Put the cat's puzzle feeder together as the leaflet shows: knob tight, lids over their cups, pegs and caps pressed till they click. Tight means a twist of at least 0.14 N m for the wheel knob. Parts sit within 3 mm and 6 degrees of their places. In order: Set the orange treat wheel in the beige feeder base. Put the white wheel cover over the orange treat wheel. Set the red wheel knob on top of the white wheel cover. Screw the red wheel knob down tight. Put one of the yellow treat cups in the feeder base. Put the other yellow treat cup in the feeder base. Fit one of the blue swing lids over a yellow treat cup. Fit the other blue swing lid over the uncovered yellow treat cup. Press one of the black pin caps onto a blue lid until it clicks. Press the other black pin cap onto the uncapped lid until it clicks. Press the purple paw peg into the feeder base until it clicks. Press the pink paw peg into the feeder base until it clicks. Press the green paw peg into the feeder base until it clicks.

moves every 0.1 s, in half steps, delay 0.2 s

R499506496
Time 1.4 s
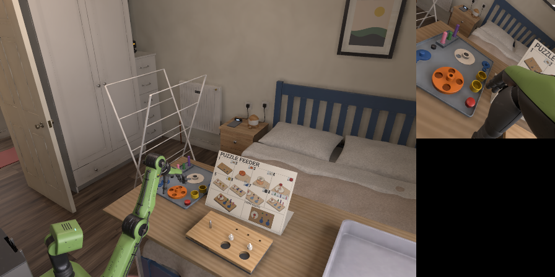C526 R449708544500600500564500577096t515488623i521606624m504606625r487607622e415719484

hold
R497500497e497490497
R497494497e497482499
R497486497e497476497
R499482498e497468497
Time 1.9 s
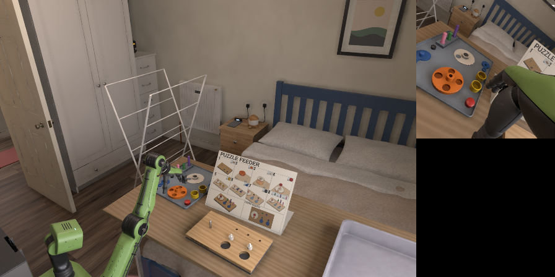C526 R449707544500600500564500577096t515488623i521606624m504606625r487607622e415718484

R499474498e497462497
R499468496e497456497
R497464497e493448492
R497458497e485434482
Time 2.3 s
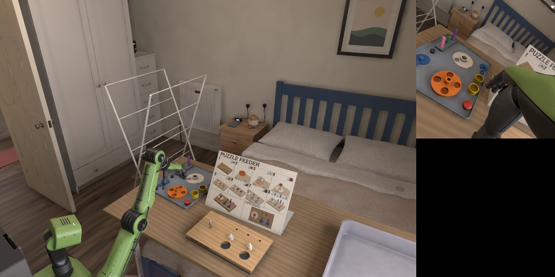C526 R449701544500600500564500577096t515488623i521606624m504606625r487607622e415712484

R497452497e481426477
R499456496e488438485
R499462498e496450495
R499462498e499452496
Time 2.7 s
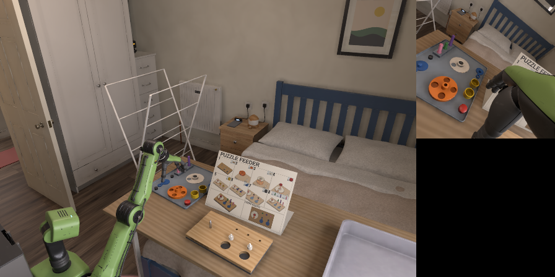C526 R449690544501600500564500577096t515488623i521606624m504606625r487607622e413699482

R499458496e496450495
R497460497e497452497
R499464498e499456498
R499464498e499456498
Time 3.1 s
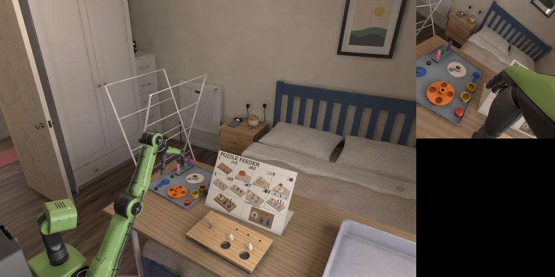C526 R449680544501600500564499577096t515488623i521606624m504606625r487607622e413689481

R499462496e499454496
R497462497e497452497
R497462497e496452495
R497460497e496450495
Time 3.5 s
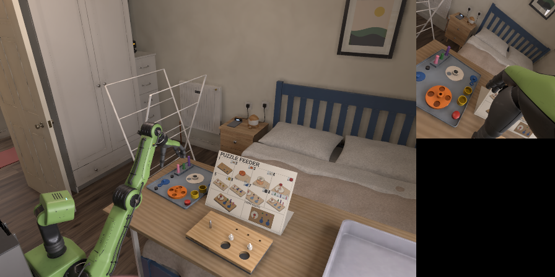C526 R449670544501600500564500577096t515488623i521606624m504606625r487607622e413679482

R499460496e496450495
R499460496e496450495
R499462498e499456498
R499462498e499456498
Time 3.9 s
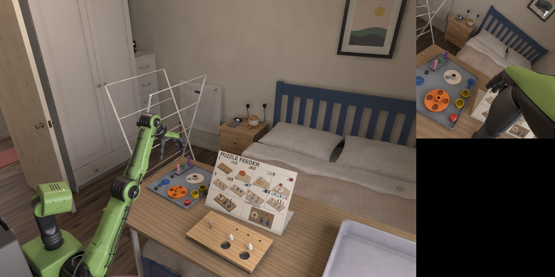C526 R449660544501600500564499577096t515488623i521606624m504606625r487607622e412668481

R499462496e497452497
R497460497e496450495
R497460497e496452495
R497462497e497452497
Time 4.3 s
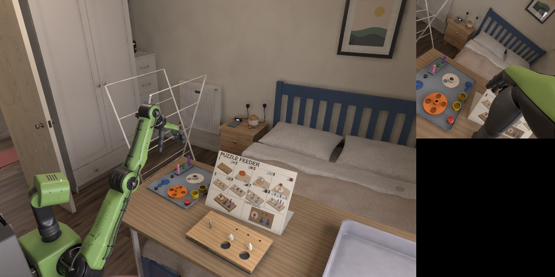C526 R449650544501600500564499577096t515488623i521606624m504606625r487607622e413659481

R499462498e499454496
R499462498e499456498
R499460496e497452497
R499462496e499454496
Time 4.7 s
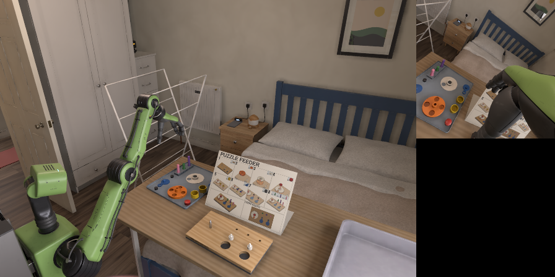C526 R449640544501600500564499577096t515488623i521606624m504606625r487607622e412648481

R497462497e499454498
R497462499e497454497
R497462499e499454498
R499462496e499456498
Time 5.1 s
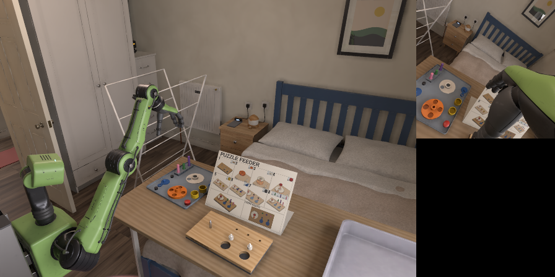C526 R449630544501600500564499577096t515488623i521606624m504606625r487607622e413639482

R499462496e496452495
R499462496e496452495
R497462497e499454498
R497466497e503462503
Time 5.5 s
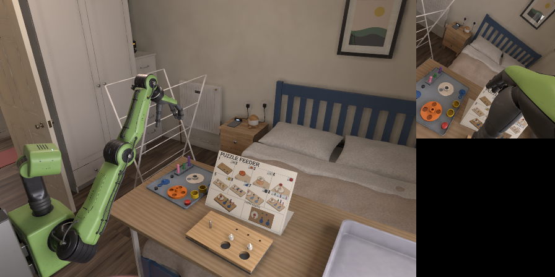C526 R449620544501600500564500577096t515488623i521606624m504606625r487607622e413629482

R499472496e513476512
R499478498e514484514
R499486498e504480505
R497492497e497480497
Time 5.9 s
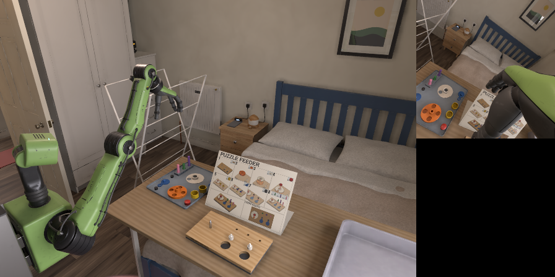C526 R449611544500600500564500577096t515488623i521606624m504606625r487607622e414621483

R496496495e496484495
Re496490495
hold
R499508496
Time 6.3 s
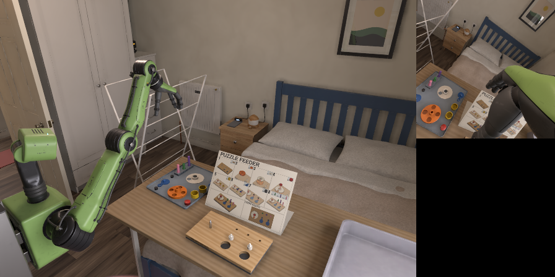C526 R449608544500600500564500577096t515488623i521606624m504606625r487607622e415619485

hold
hold
R497504497
R497496497e495482493
